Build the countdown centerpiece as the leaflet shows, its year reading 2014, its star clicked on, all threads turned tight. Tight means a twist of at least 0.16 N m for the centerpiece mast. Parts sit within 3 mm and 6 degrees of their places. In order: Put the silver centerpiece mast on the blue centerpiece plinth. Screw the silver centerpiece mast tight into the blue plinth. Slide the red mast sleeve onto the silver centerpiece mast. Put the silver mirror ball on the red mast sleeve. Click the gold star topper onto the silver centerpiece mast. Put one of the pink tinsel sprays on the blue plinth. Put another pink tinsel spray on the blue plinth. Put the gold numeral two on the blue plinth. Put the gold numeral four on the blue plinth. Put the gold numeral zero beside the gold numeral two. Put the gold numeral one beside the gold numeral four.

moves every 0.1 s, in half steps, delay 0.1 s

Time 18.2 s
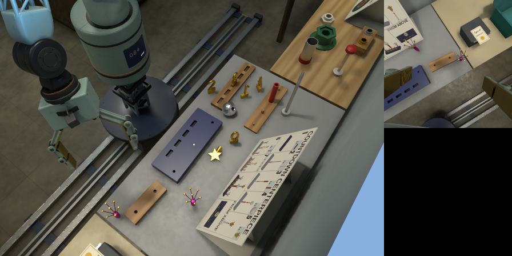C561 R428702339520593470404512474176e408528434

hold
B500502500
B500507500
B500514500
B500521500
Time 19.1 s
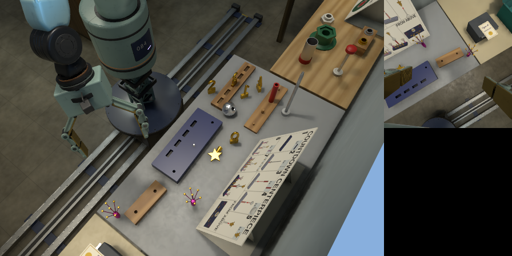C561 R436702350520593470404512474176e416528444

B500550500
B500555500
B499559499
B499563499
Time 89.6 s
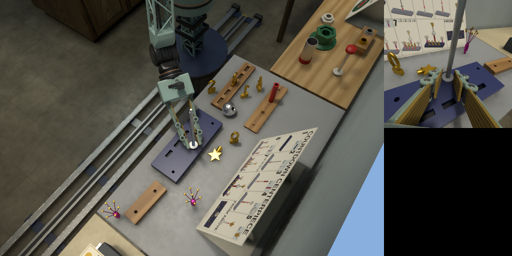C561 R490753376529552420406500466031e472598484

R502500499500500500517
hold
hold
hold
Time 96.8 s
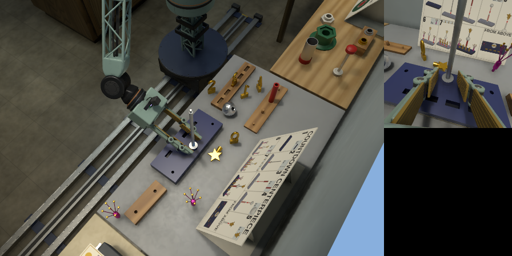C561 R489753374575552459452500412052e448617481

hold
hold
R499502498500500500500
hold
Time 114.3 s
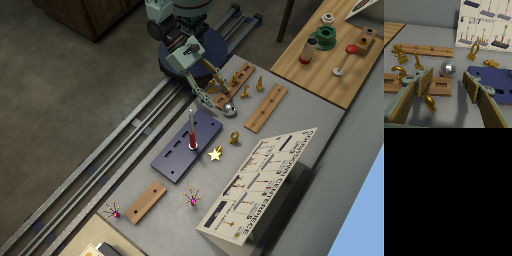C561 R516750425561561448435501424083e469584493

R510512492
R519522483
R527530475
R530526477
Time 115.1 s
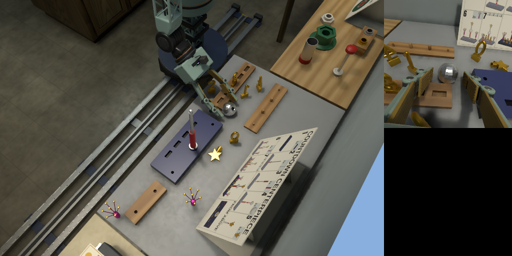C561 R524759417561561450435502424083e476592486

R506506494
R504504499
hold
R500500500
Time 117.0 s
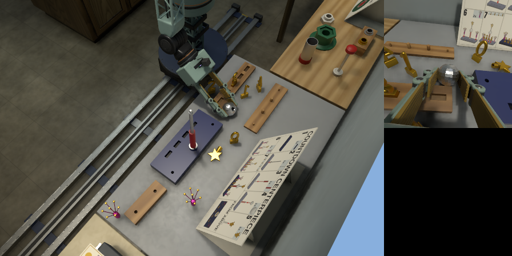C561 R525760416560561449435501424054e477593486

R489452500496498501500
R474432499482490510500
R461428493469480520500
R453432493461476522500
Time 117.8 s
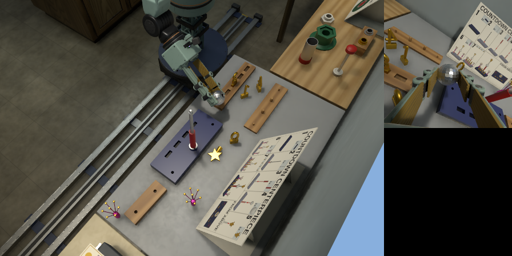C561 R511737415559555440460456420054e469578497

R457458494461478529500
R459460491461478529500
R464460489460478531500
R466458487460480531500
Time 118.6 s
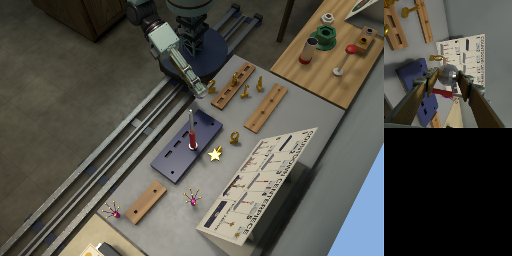C561 R495719410557543430515411457054e458571505

R479458478461482533500
R482460474461484533500
R484462474461484533500
R487462471461484533500
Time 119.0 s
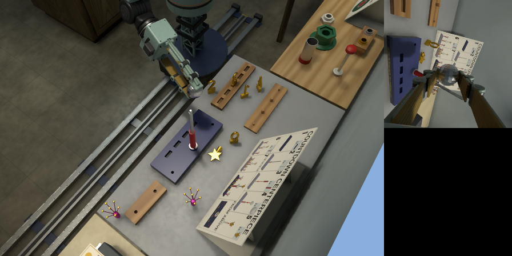C561 R491710405556537426542410488054e456569507

R489460470461484533500
R492462467459486534500
R492462467459486534500
R496462465461488533500
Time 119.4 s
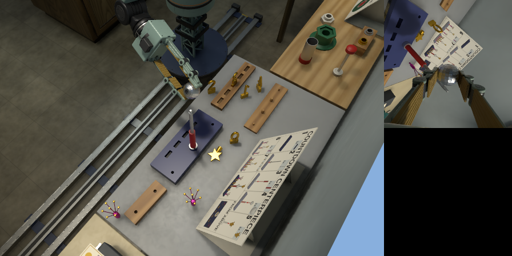C561 R489702398557530423564426519054e455568508

R498462465461488535500
R500460460460488536500
R502462457459488534500
R502460457459490534500
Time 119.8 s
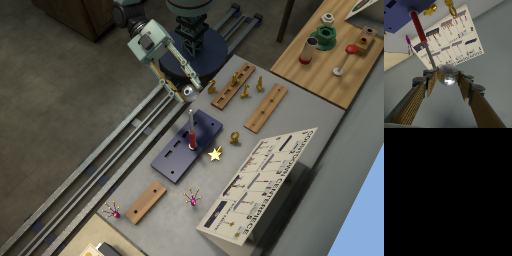C561 R489693389558522422577454544054e456569507

R501460455459492534500
R502462451458492532500
R501470449463494528500
R500490458474498518500
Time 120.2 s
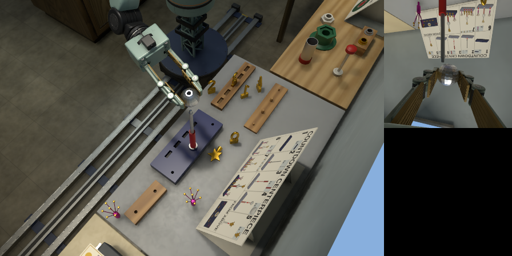C561 R489685379560514421580491559054e456571505

R501506474487500507500
R502512489
R501508497
hold
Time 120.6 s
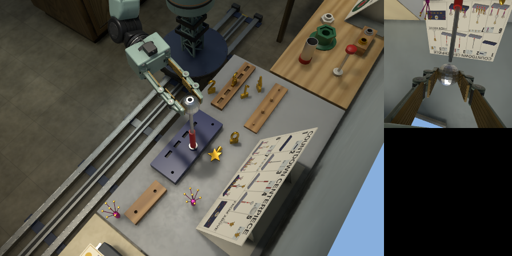C561 R489686374560510421580500560054e456577501

hold
hold
R500502500
R500506500
R500508500498500501500
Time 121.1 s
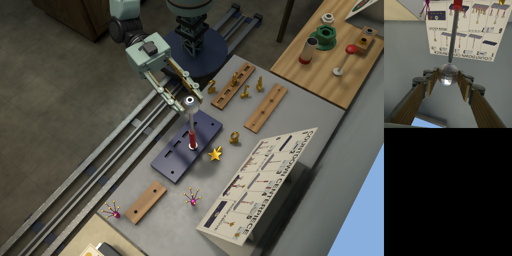C561 R489686374560511421580500560054e456576501

R500510500
R500512500
R500512500
R500510500
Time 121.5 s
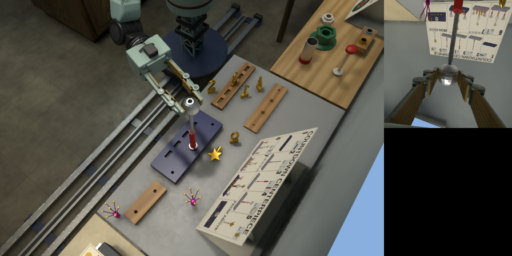C561 R489688374560510421580501560054e456578500

R500510500
R500512500
R500512500
hold
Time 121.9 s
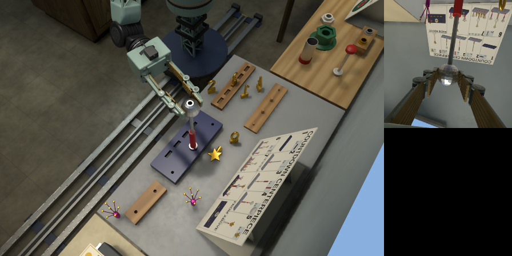C561 R489691374560510421580501560054e455580498

hold
R501502502
R500514500
R500530500
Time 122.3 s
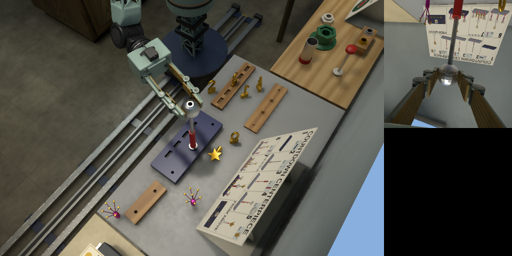C561 R489691374560510421580501560054e455581498

R500548500
R500560500
R498568501
R500568500
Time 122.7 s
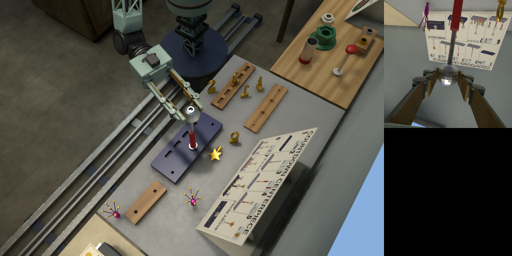C561 R489701374560511421580501560054e454587494

R500562500
R500558500
R498546501
R500536500
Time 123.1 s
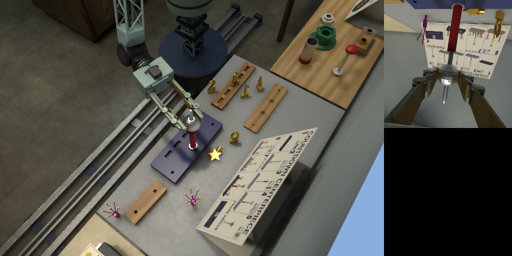C561 R489714374560510421580501560054e452598488

R500524500
R501518502
R501510502
R500504500
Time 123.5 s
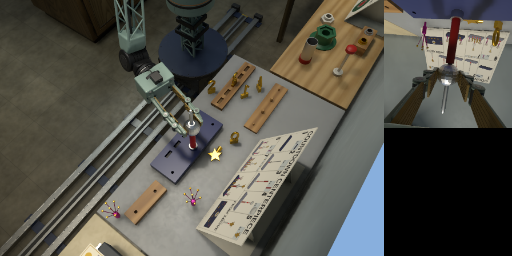C561 R489721374560510421580501560054e452604486

hold
hold
R500500500500500500517
hold
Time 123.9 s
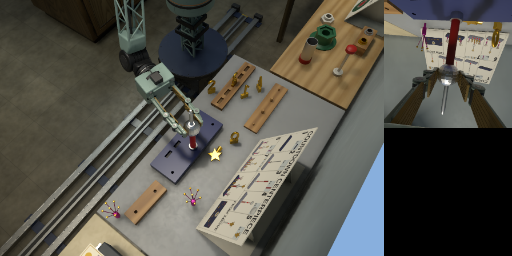C561 R489721374560510421580501560054e451604486

hold
hold
hold
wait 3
R486498520
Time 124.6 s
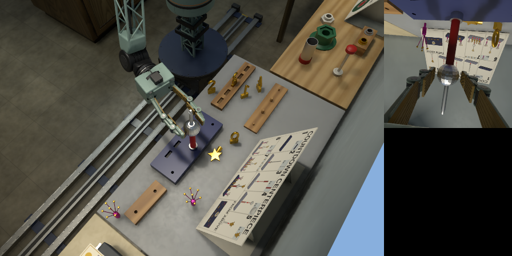C561 R489721374560510421580501560071e451604486

R470494542
R455488565503498501500
R458488579505492502500
R480476586512476511500
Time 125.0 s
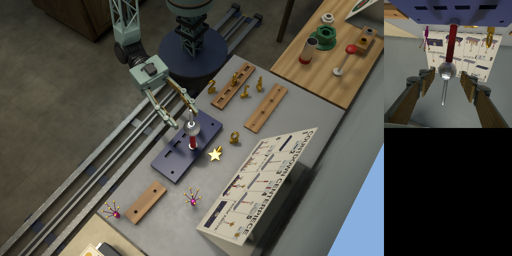C561 R482720384560512421580501560071e447600489

R509470584521462518500
R532468573526454525500
R545474560525452529500
R553478543524452532500
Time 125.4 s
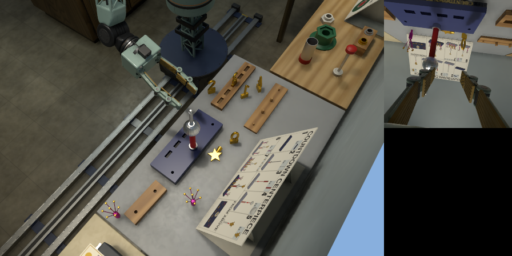C561 R485714401574530440563501578071e442585500

R559480528522452532500
R562486512518452534500
R562492501515454537500
R562496491513454538500
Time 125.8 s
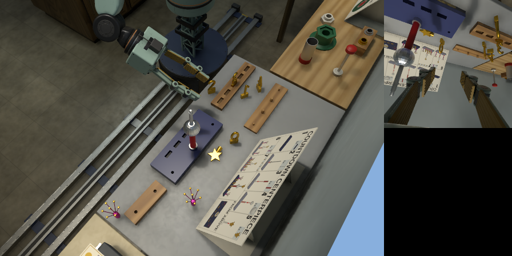C561 R499710407578557475530500595071e456574503

R560498483509456537500
R555506476505456537500
R555512474502456535500
R548522468498458537500
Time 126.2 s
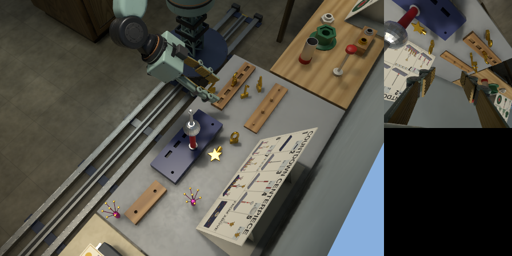C561 R510710403566575500501500600071e468576498

R543528466496458537500
R533536463492458537500
R526544459489458536500
R518550460486458533500
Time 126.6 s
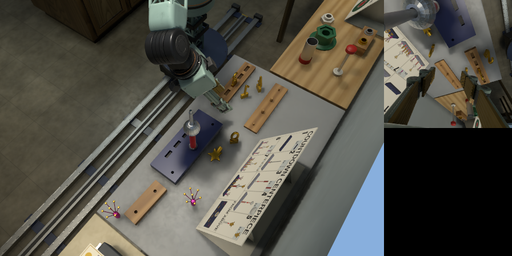C561 R518717396542589515469499595071e485586489

R511554458482458534500
R504558458480458533500
R500560460477458531500
R495566457473458531500
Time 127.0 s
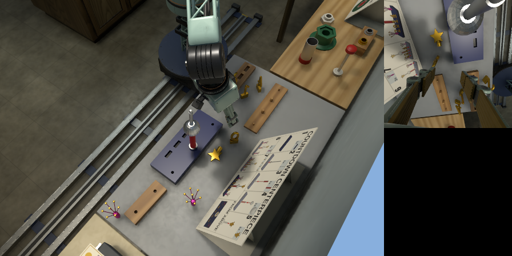C561 R519728387517598514441499581071e499596483

R497572456472458529500
R498570458473464525500
R498564465477472519500
R498550477484484510500
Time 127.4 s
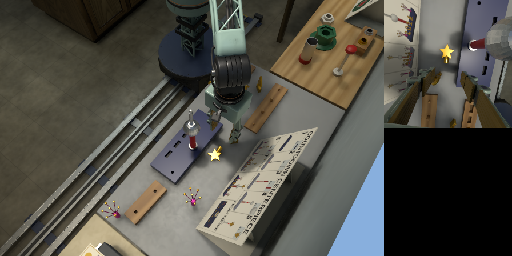C561 R518743378497600500421498561071e509601482

R499540485491494505500
R498524494
hold
hold
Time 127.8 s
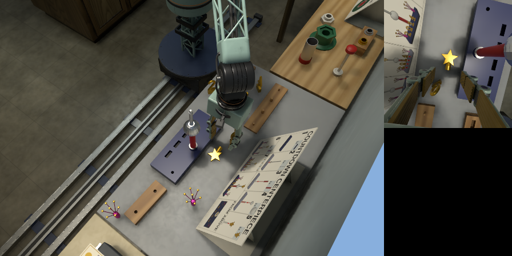C561 R518750375494600495418498557071e511604480

hold
R502500499500500500463
hold
hold
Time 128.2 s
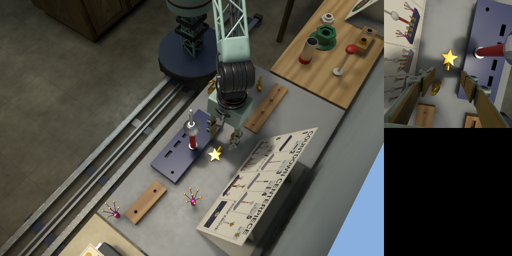C561 R518749375494600494418498558071e511604480

hold
hold
hold
R500504500
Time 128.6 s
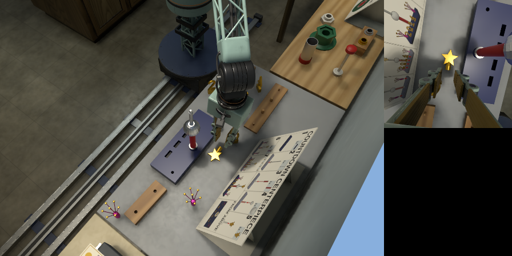C561 R518749375494600494418498558034e511604480

R500518500497502499500
R499536498496502499500
R497544499496502501500
R499542498496502501500
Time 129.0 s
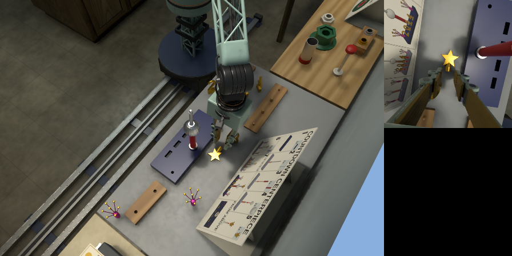C561 R518754375494600493419499558034e511605480

R499532498
R499522498
R500512500
R500506500
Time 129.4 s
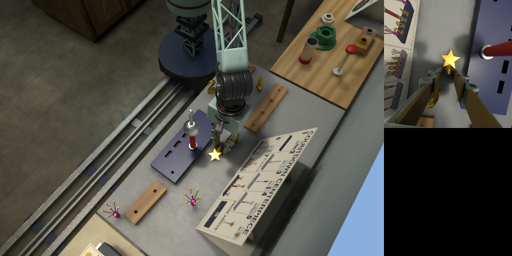C561 R518761375494599492419500559034e512609478

hold
hold
R500500500500500500466
hold
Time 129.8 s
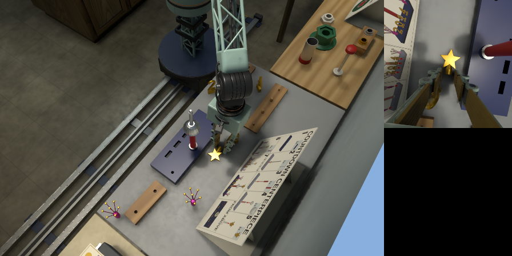C561 R518761375494599491419500559034e512610478

hold
hold
hold
hold
